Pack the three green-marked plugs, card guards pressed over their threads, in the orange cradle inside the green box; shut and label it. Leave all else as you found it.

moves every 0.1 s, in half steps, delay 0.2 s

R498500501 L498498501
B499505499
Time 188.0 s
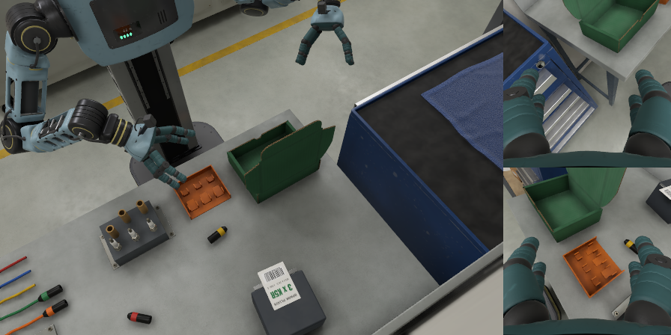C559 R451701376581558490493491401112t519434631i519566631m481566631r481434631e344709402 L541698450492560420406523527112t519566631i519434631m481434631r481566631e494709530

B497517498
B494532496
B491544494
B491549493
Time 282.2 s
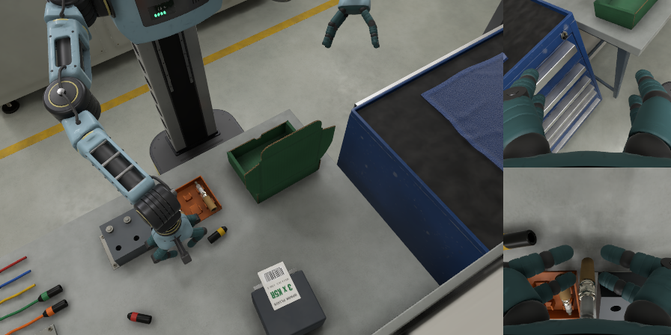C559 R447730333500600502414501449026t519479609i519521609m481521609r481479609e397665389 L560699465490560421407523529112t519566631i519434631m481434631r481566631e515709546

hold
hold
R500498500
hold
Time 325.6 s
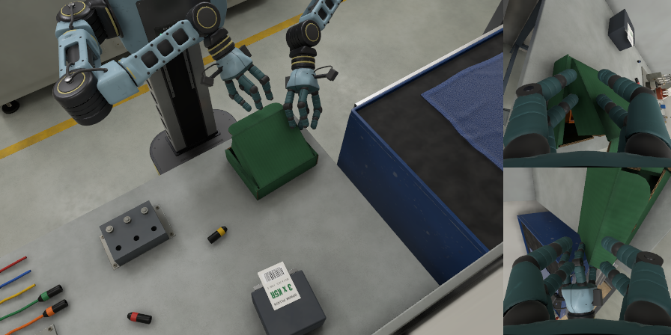C559 R495690408552572454445569547034t519475631i519525631m481525631r481475631e405660390 L524707404497550414445427460024t519520631i519480631m481480631r481520631e557671521

R494514500500496500500
R490528500500492500500e479512493
R490534498e479514493 Lr500495499
R495532497e489512495 Le503494497
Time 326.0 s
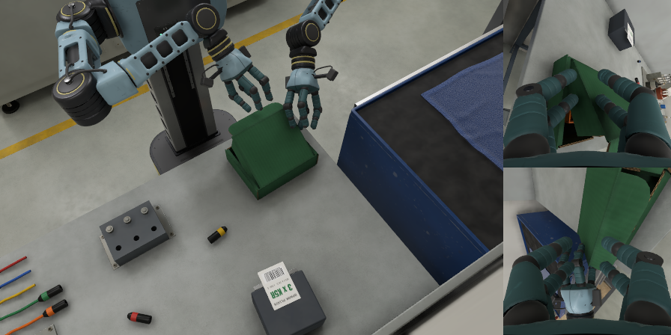C559 R495691408553572455445569547034t519475631i519525631m481525631r481475631e404660390 L524707404497550414445427460024t519520631i519480631m481480631r481519630e557671521

R498526500
R497524503 L502496499502502499500
R496522507 L522480479509510488500
R494522507 L536462453518520476500r500496499
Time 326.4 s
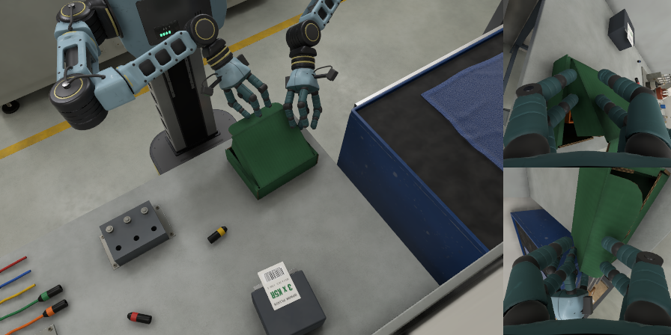C559 R494696408554572456444569545034t519475631i519525631m481525631r481475631e402662389 L524707404497550414445427460024t519520631i519480631m481480631r481519631e557671521

R495518505 L531468425523526467500r500501500
Ri500503501 L513488406523528465500r500504501
Ri500504501 L498508394523530465500
L490520390523528465500r500503501e468472366
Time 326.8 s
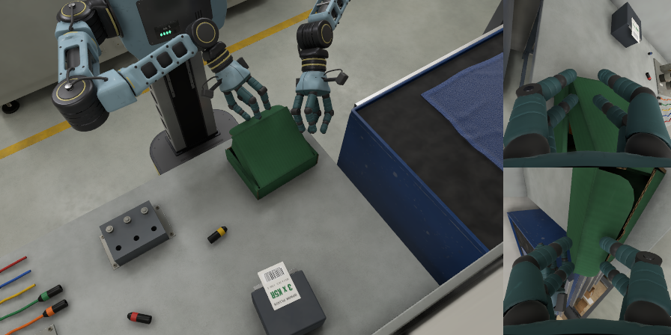C559 R494700409554572456444569545031t519475631i519522630m481525631r481475631e402664389 L529703395495559420431440460024t519520631i519480631m481480631r481516630e557666514

Ri500505501 L480534398523526467500
L470548412520522470500
L460568430517520473500
Ri500505502 L455576448514518477500
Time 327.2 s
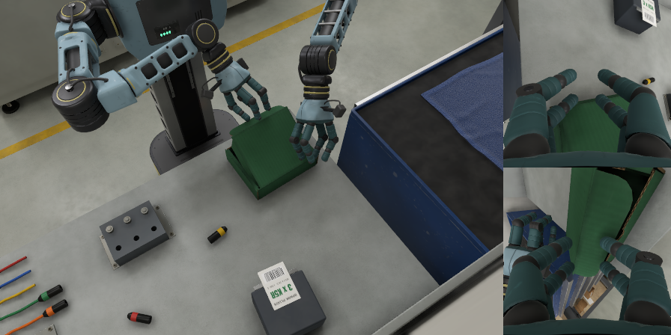C559 R494700409554572456444569545032t519475631i519523631m481525631r481475631e402664389 L527708377496571430415460465024t519520631i519480631m481480631r481519631e552661492

L467560469
hold
hold
Ri500503500 L496502501
